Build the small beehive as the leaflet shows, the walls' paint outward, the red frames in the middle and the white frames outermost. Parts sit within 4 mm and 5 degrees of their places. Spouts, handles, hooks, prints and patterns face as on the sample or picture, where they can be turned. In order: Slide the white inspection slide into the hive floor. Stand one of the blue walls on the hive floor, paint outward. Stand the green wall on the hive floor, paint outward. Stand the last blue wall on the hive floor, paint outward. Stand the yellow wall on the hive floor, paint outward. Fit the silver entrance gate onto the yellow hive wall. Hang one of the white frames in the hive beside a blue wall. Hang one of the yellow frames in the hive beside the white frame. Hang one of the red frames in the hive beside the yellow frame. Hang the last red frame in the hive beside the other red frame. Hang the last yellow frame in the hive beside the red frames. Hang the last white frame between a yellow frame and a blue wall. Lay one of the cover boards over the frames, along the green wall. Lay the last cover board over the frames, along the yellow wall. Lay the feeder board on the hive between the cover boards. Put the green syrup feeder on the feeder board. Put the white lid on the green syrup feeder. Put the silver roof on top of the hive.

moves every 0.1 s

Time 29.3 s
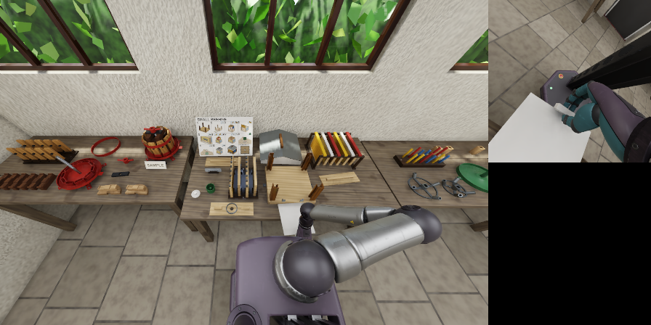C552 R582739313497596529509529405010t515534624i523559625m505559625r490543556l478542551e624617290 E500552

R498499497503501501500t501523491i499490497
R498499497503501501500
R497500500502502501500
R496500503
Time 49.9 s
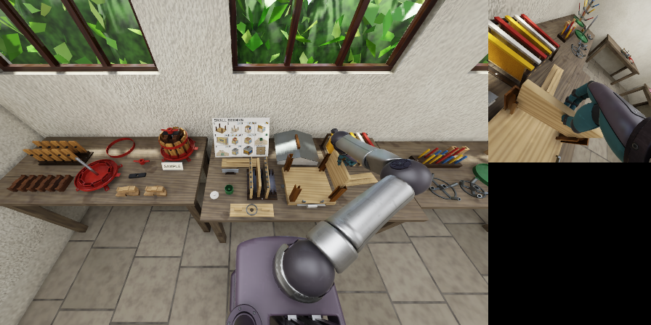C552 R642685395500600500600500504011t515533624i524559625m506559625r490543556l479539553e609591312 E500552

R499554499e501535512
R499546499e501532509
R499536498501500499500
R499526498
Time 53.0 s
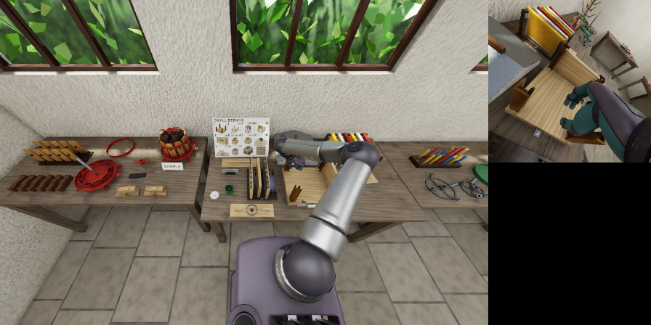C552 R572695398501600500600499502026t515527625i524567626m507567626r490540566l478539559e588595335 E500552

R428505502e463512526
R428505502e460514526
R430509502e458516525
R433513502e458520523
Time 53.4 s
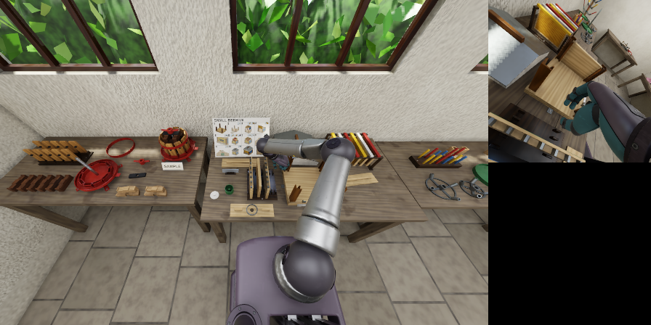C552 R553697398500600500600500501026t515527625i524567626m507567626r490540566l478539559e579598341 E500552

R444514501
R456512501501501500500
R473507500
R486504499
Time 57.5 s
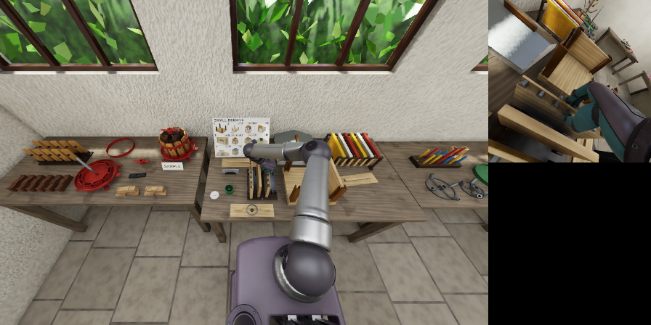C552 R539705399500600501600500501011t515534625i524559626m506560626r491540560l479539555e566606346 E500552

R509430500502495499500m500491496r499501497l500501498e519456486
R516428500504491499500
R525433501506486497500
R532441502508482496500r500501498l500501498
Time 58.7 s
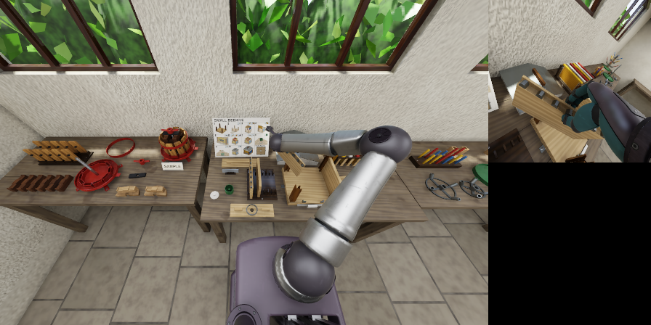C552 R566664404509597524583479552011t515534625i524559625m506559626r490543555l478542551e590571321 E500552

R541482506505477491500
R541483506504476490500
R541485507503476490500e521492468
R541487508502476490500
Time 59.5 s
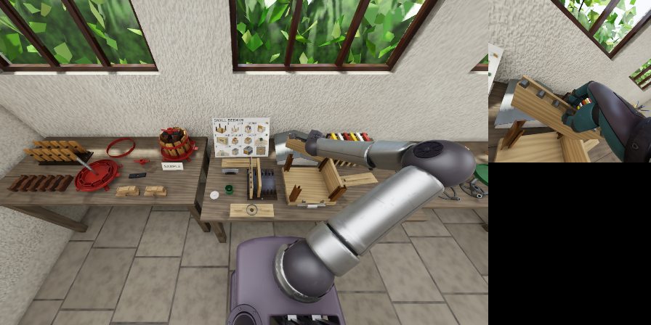C552 R592657411513593534542464583011t515534625i524559625m506559626r490543555l478542551e601565303 E500552

R537501514491478495500
R533503514487479498500
R525504514486483500500
R519498514488486501500
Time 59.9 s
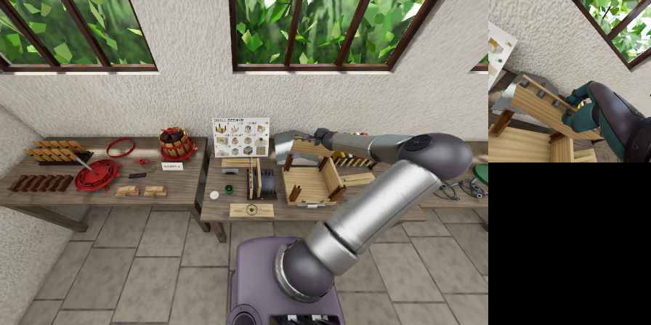C552 R603660415510597524520474595011t515534625i524559625m506559626r490543555l478542551e594561307 E500552

R515494514490489502500
R514492516490490503500
R515494517487489504500
R512498517485489504500t501519493
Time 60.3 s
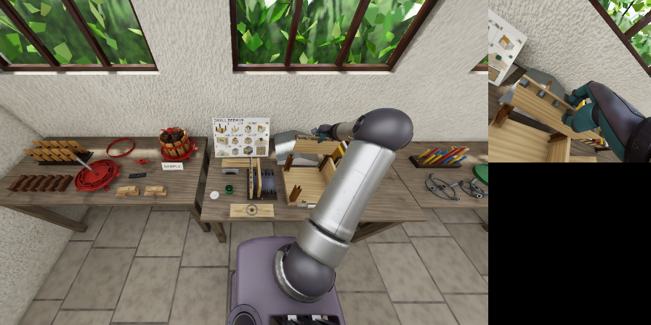C552 R608659420504599514509486599011t515534625i524559625m506559626r490543555l478542551e575558322 E500552

R509501515485490503500
R504502509489493502500
hold
R501499500
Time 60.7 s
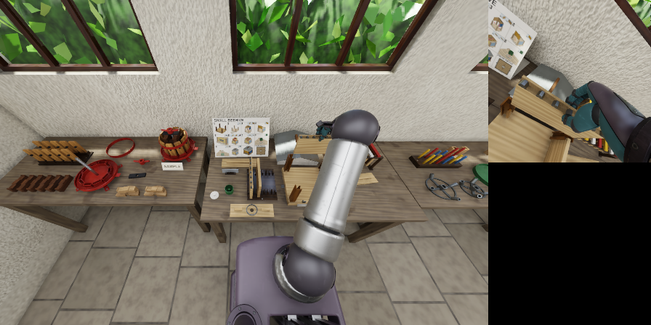C552 R610660423500600501500499600011t515534624i523559625m506560626r490543555l478542551e570566330 E500552

hold
hold
hold
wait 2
R498498498
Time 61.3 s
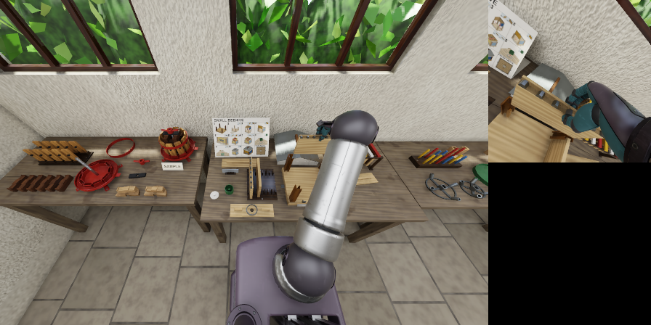C552 R610660423500600500500500600011t515534624i523559625m506560626r490543555l478542551e570566330 E500552

hold
R498498498
hold
hold
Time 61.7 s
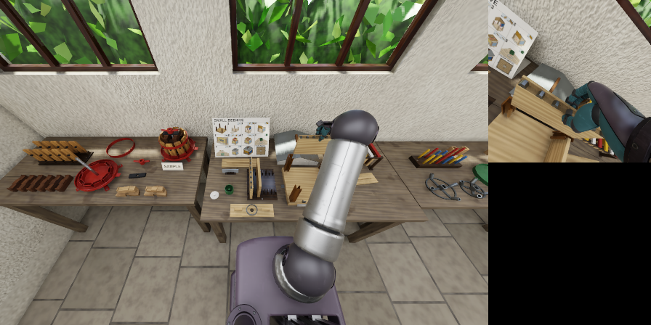C552 R609660423500600500500500600011t515534624i523559625m506560626r490543555l478542551e570566330 E500552

Rl501499502
hold
R500498499499500500500
Rl501499501
hold
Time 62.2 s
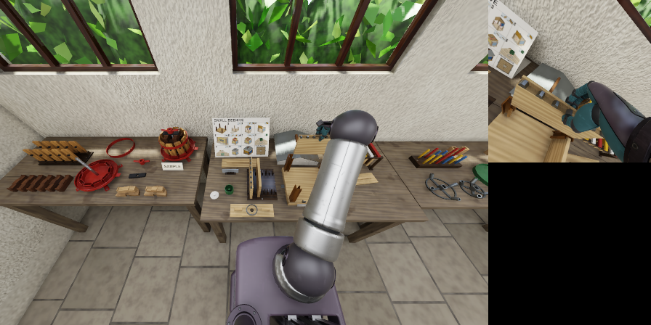C552 R609659423500600499500501600011t515534624i523559625m506560626r490543556l479541552e569566330 E500552

R499499498l501499501
R499499498l501499501
hold
hold
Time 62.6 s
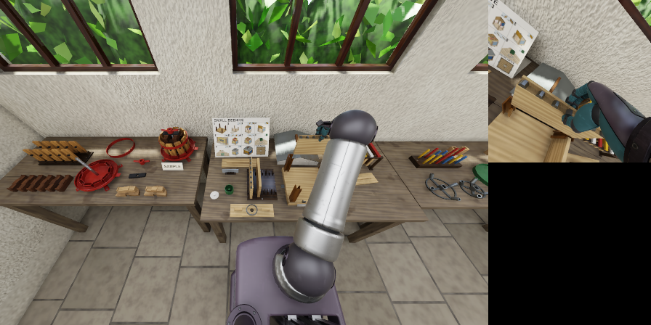C552 R609660423500600499500501600011t515534624i523559625m506560626r490543556l479539553e569566331 E500552

hold
R499505499501500500500
R499512498502500500500
R499518498
R499520498502500499500
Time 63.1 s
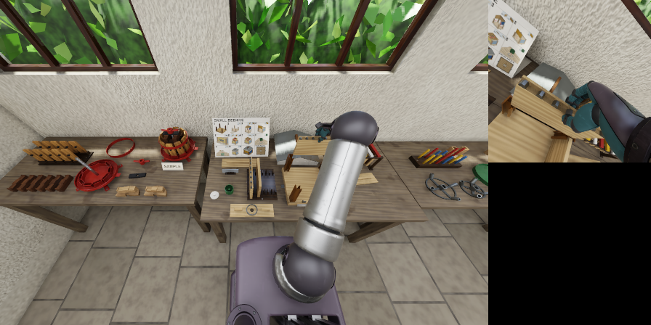C552 R609664423500600501500499600011t515534624i523559625m506560626r490543556l479539553e571568331 E500552

R499520499
R499522500
R499527500501500500500
R499533500
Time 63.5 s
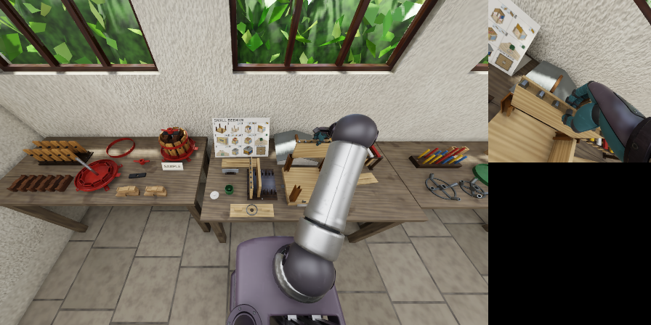C552 R609670423501600501500499600011t515534624i523559625m506560626r490543556l479539553e573570332 E500552

R500542500501500500500
R500551499501500500500e515532510
R500557499502500500500e518538510
R499559499e518541510
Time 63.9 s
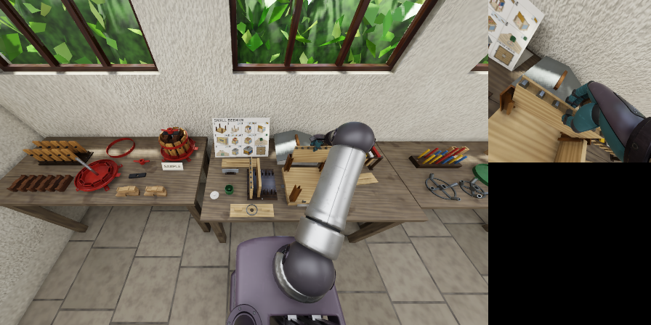C552 R609685424501600502500498600011t515534624i523559625m506559626r490543556l479539553e578579334 E500552

R499554499e518539507
R500547498
R500536499
R499527499
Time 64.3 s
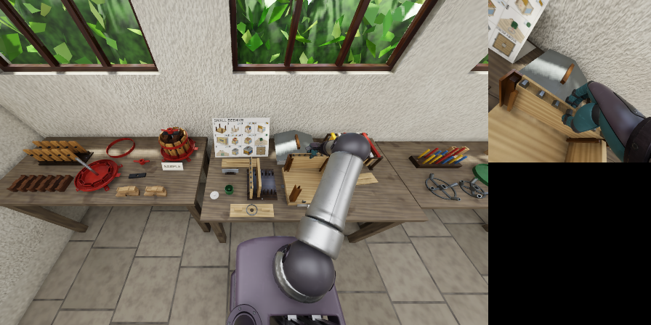C552 R609701424500600503499497600011t515534624i523559625m506560626r490543556l479539553e583590336 E500552

R500515499
R499507499
R499501499
hold
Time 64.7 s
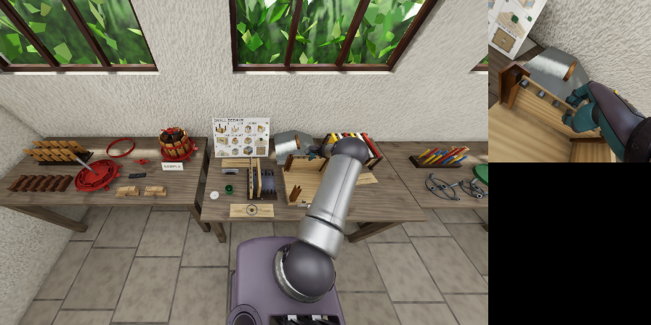C552 R609705424501600503500497600011t515534624i523559625m506560626r490543556l479539553e584594336 E500552

hold
R499499499t501514495i499493497m500493497l500499501
Rt500505499i500497499m500498499
Rt500499500i500501500m500501500l500501500
R499497499t500497500i500503500m500503500l500501500
R499489499t500495500i500505500m500505500
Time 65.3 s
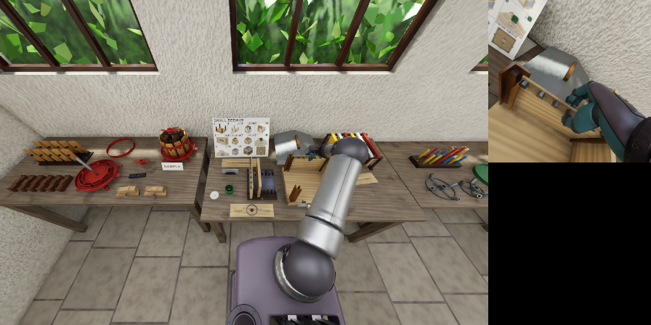C552 R609705424501600504500496600016t515531625i524562625m506562626r490543556l478540553e584594336 E500552

R499479498t500494500i500507500m500507500r500498504l500500502
R497467497500501500500t500496500i500505500m500505500r500499503l501499504
R493460495500504500500i500502500r500498507
R485465490500509500500r500499504l501500504
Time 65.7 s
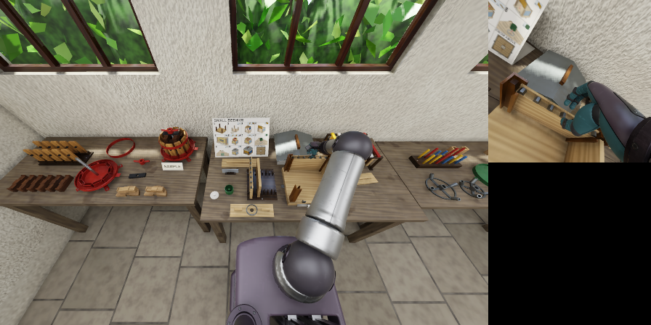C552 R608696423501600504502496600026t514527625i524567625m506567626r490541561l479539557e582587335 E500552

R476476485500514500500m500499500
R468488480500519501500r500500502
R461496477500522501500r500500502l500500501
R458501475499524501500
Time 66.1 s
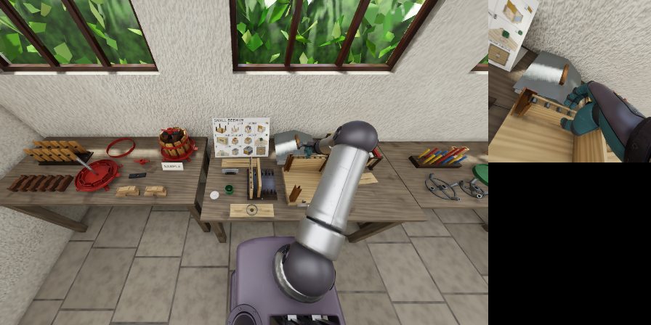C552 R599692418501600504521496598025t514526625i524567625m506567626r490541564l479539559e577576333 E500552

R456503475499525501500r500500502
R454503476499525501500e474484502
R454503477499525500500e472487504
R453503478499525500500r500499501
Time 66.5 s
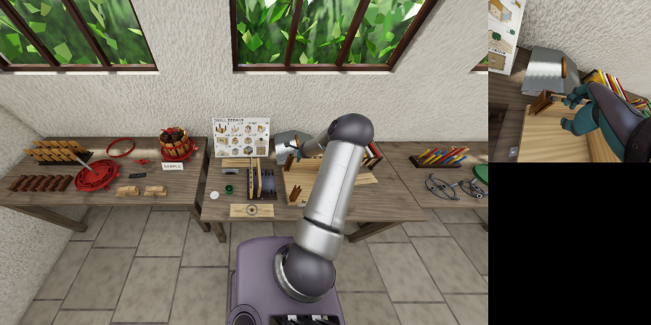C552 R585692411501600503547497588025t514526625i524567625m506566626r490541565l479539559e571570333 E500552

R453504479499525500500
R453504481499525500500
R453504482499525501500
R453503484499526501500
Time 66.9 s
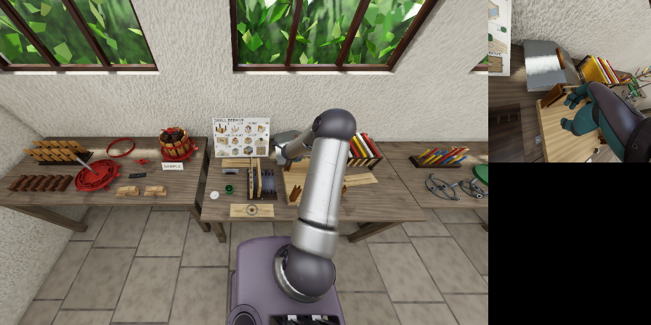C552 R570694406501600502569498573025t514526625i524567625m506566626r490540566l479539559e561568335 E500552

R452503485499526501500
R451503486499525500500
R451504487499525500500
R451503488499525500500
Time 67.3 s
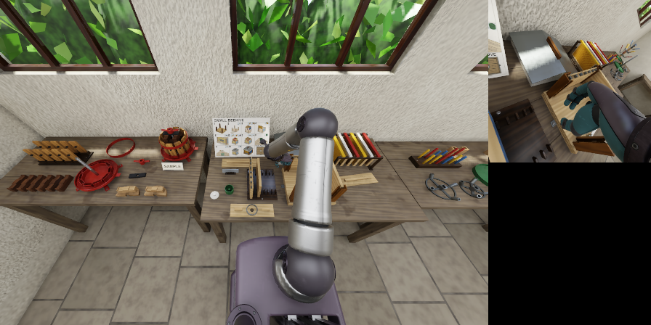C552 R555695402501600502586498551025t514526625i524567625m506566626r490540566l479539559e551570338 E500552

R451503490499525500500
R451505491499525501500
R451507492499525501500
R452510494499525501500
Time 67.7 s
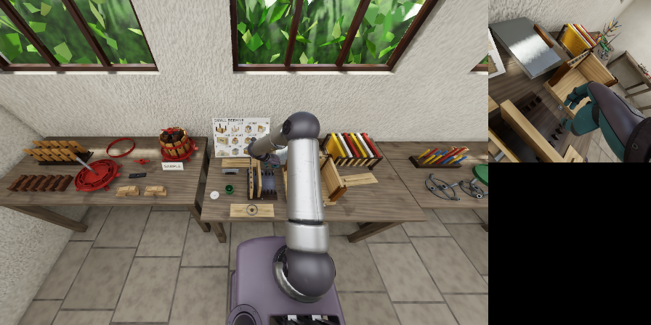C552 R540697399501600501597499526025t514526625i524567625m506566626r490540566l479539559e543575341 E500552

R453512495499524500500
R460512496499521500500
R468510497500517500500
R481506498
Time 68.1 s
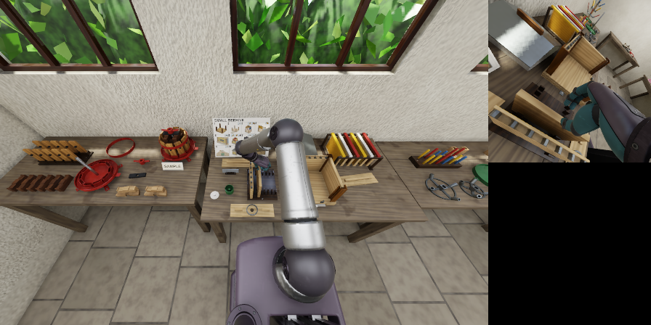C552 R528700398501600500600499504025t514526625i524567625m506566626r490540566l479539559e535583345 E500552

R491503499
R497501499
hold
hold
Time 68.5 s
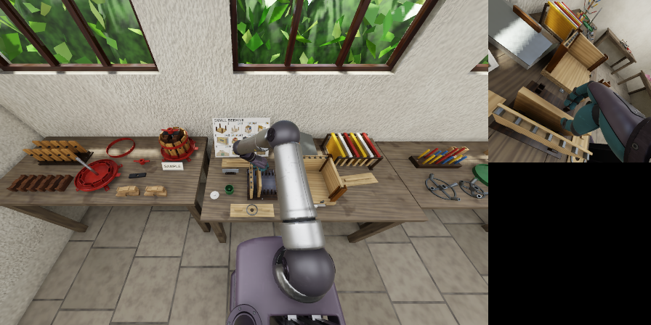C552 R526701398501600500600499501025t514526625i524567625m506566626r490540566l479539559e533585346 E500552

hold
R501499499
hold
R502499499
R503499500
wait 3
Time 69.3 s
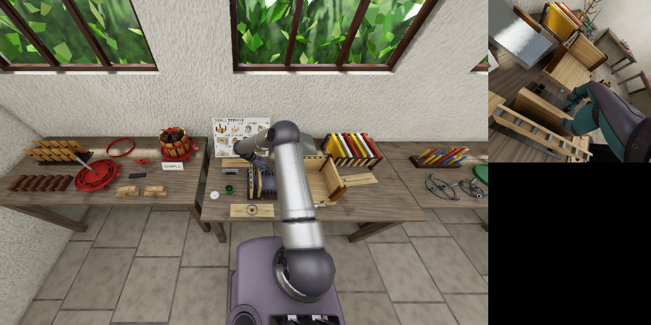C552 R526701399501600500600499501025t514526625i524567625m506566626r490540566l479539559e534585346 E500552

hold
R501506500500501501500
R501512500
R501518500
R501519500
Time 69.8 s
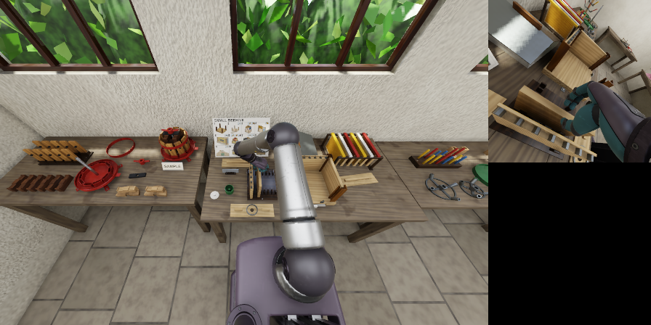C552 R526705399500600500600500500025t514526625i524567625m506566626r490540566l479539559e534588346 E500552

R501518499
R501517499
R501512499
hold
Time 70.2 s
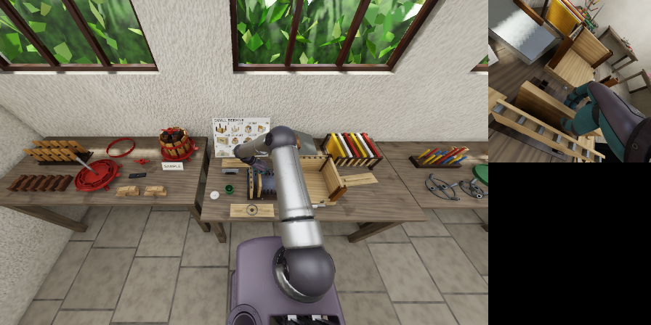C552 R526710399500600500600500500025t514526625i524567625m506566626r490540566l479539559e533592348 E500552

hold
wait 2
Rt501506500i500495500m500494500
hold
Rt500506500i500495500m500494500
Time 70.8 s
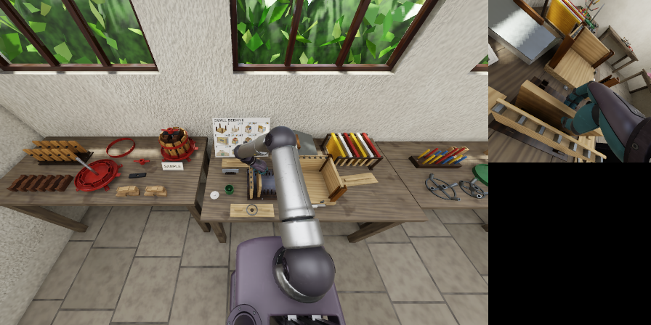C552 R526710399500600500600500500018t515530625i524563625m506562626r490540566l479539559e533593348 E500552

Rt500505500i500495500m500494499
Rt500501500i500495500m500499499
Ri500495500m500499499
Rt500507498i499498499m500497499
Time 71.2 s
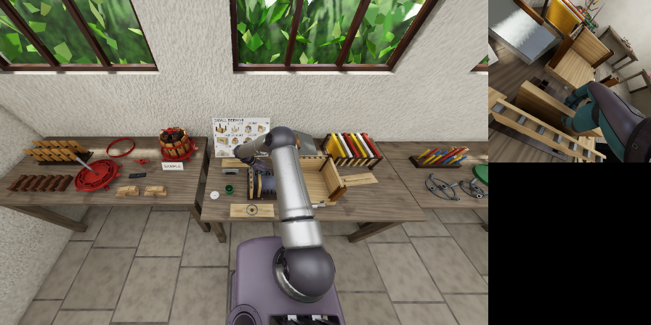C552 R526710399500600500600500500014t515531625i524559626m506560625r490540566l479539559e533593348 E500552

R501499499t501515496i499496498m500493498r500500498l500501498
R501496499t502522493i498493497m499490496r500500497l501500497
R501491499t502521493i498492497
R501481499i498491497m499489495r500500497l501500497
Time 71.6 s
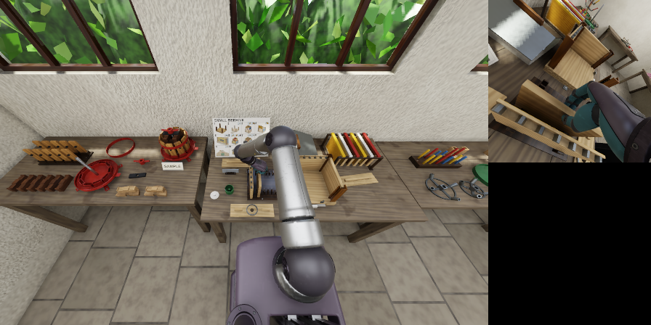C552 R526709399500600500600500500011t515534625i523560625m506559626r491540563l479539557e533592347 E500552

R501468499r500500497
R502451499500499500500l500500498
R503437500501497500500r500500497l500500498e507454483
R506430500502491500500
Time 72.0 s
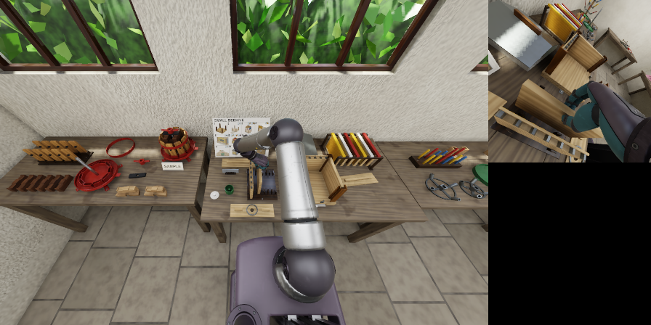C552 R527695399500600501600500502011t515534625i523560625m506559626r491540560l479539554e535583345 E500552

R510430501504485500500r500500497l500501498
R513439501505479499500
R515449502506477498500
R515460502506475498500r499501499l500501499
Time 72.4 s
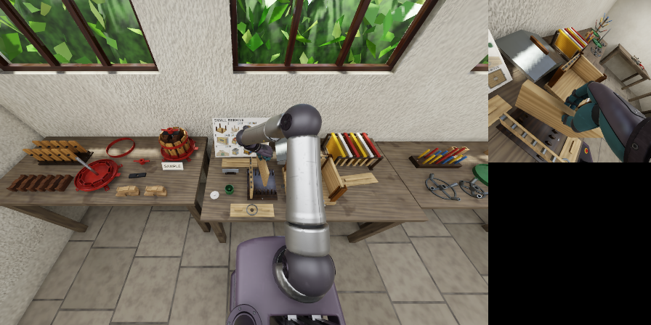C552 R530676400500600506597498523011t515534625i523560625m506559626r491540558l479540552e539565336 E500552

R515467502506475497500
R516472501506475497500
R516476501506475497500r500501499l500501499
R516478501506475496500
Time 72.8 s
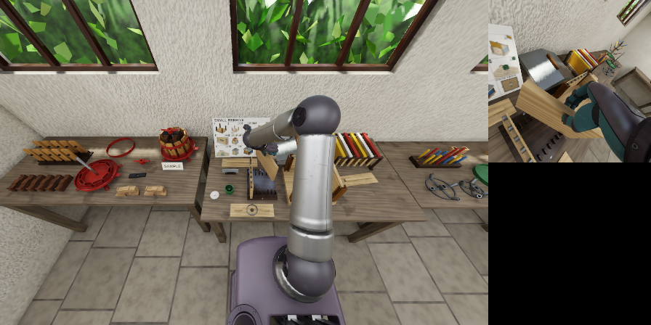C552 R535668402501599512587493548011t515534625i523560625m506559626r490541557l478542551e543555328 E500552

R516480501506475496500
R516482500506475496500t501519493r500502499
R516484500505475496500
R516485500504475495500
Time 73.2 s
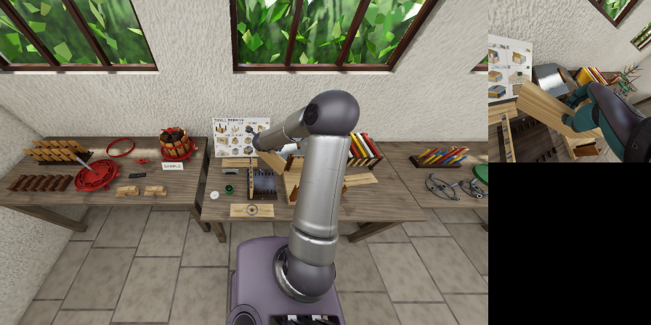C552 R540663403501598518571486569011t515534625i523560625m506559626r490543556l478542551e546549321 E500552

R516486500504474495500
R516487500504474494500
R517488499503475494500
R516490498502475494500
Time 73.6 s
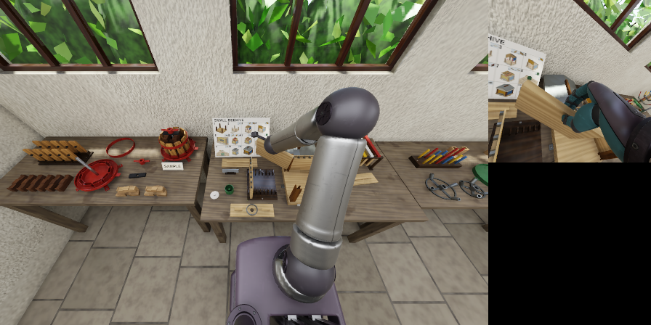C552 R544659403502597522548480585011t515534625i523560626m506559626r490543556l478542551e550545316 E500552

R516490498502475494500
R517491498502474494500
R517492498501474494500
R517492498501474494500
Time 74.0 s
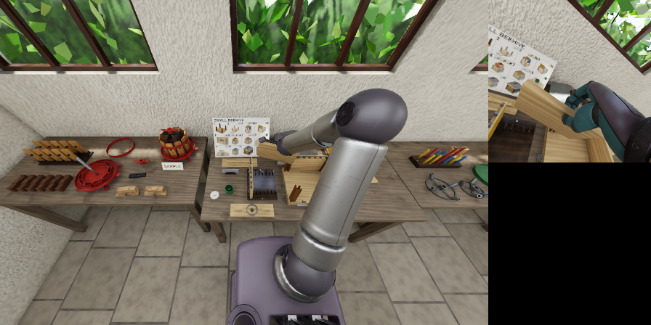C552 R550656403502597524518476595011t515534625i523560626m506559626r490543556l478542551e560543311 E500552

R516493498500475494500
R516494497500475494500
R516494497499475494500
R516495497499474494500
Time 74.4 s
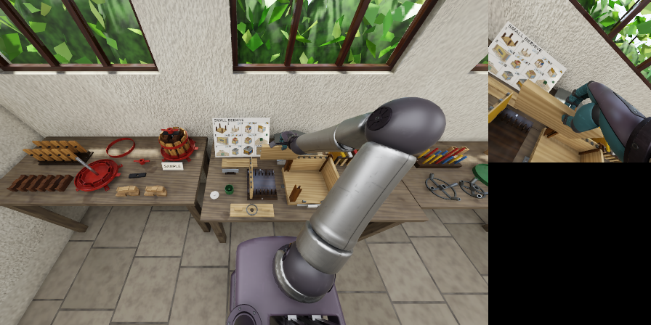C552 R554655403502597524494476597011t515534625i523560626m506559626r490543556l478542551e570545308 E500552

R516496497499474494500
R516496497499474494500
R517496496498475494500
R516497496498475494500
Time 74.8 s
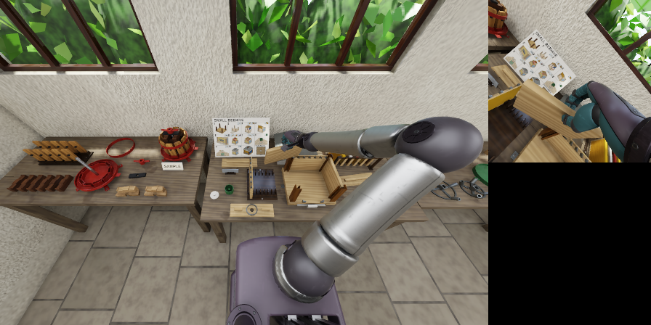C552 R559654402502598522463480591011t515534625i523560626m506559626r490543556l478542551e589552301 E500552

R516497495497475495500
R516498495497474495500
R516498495496474496500
R516499495496474496500e529528496
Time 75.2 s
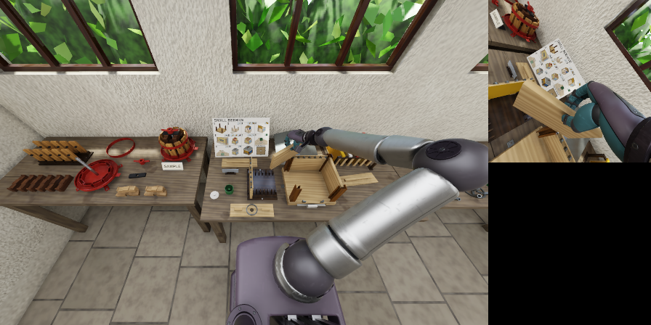C552 R563654401502598519441486580011t515534625i523560626m506559626r490543556l478542551e599559298 E500552

R515499495496475496500e523527500
R514500495496475496500e518525503
R513500494495475496500t500518494i499491497m499488495
R513501494495474497500
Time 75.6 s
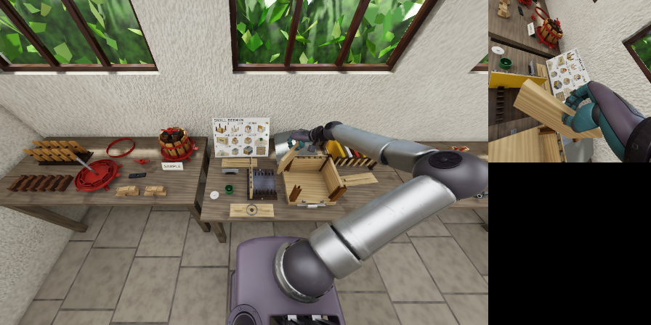C552 R568655399501599515421492561011t515534625i523560626m506559626r490543556l478542551e605567298 E500552

R514501493495474497500
R513501493495474498500
R513501493494475498500
R513502493494475498500
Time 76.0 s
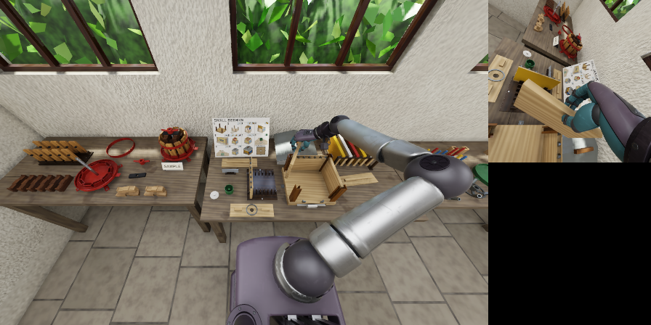C552 R572656397501600509407497538011t515533625i523559625m505559626r490543556l478542551e608574302 E500552

R513502493494475498500
R513502493494475499500
R512502493494475499500
R510502493495478500500
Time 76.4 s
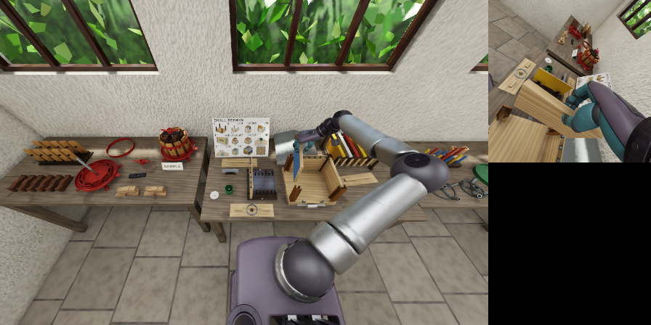C552 R577657395500600503401500512011t515533625i523559625m505559626r490543556l478542551e608580308 E500552

R508501494496483500500
R505500495497489500500
hold
hold
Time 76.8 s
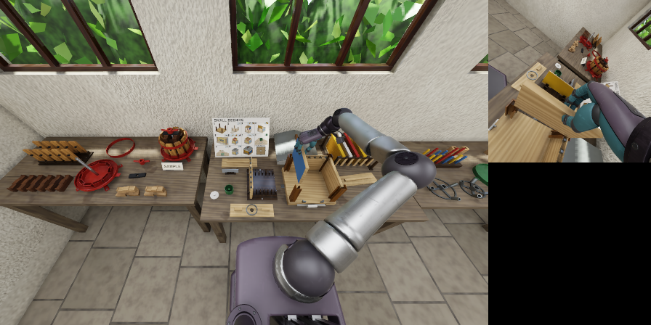C552 R578657394500600500400500499011t515533625i523559625m505559626r490543556l478542551e606584312 E500552

hold
hold
hold
hold
R498499499
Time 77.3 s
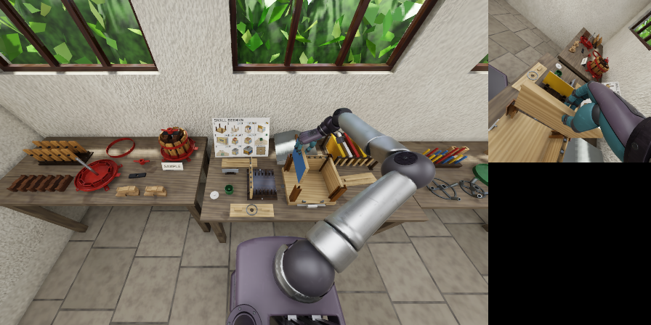C552 R578657394500600499400500499011t515533625i523559625m505559626r490543556l478542551e606584313 E500552

R497499499m500488493
hold
hold
R499498499
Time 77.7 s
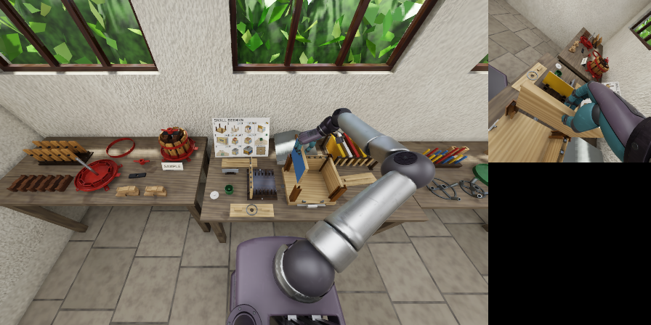C552 R578657394500600500400500499011t515533625i523559625m506558625r490543556l478542551e606584313 E500552

hold
hold
Ri499492497m499491496l501499502
hold
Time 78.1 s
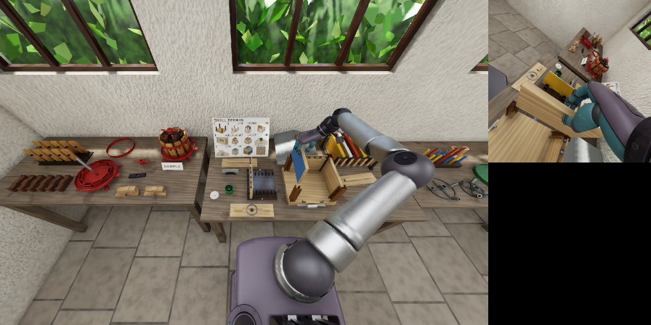C552 R578657394500600500400500499011t515533625i523559625m506559625r490543556l478542551e606584313 E500552

hold
Rl501499501
Rl501498501
hold
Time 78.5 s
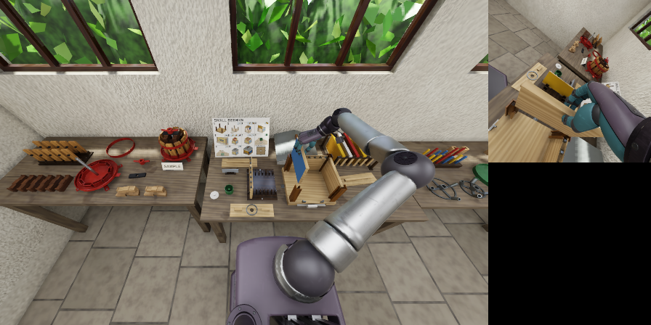C552 R578657394500600500400500499011t514533625i524559625m506559625r490543556l479540553e606584313 E500552

hold
hold
hold
R499505499501500500500
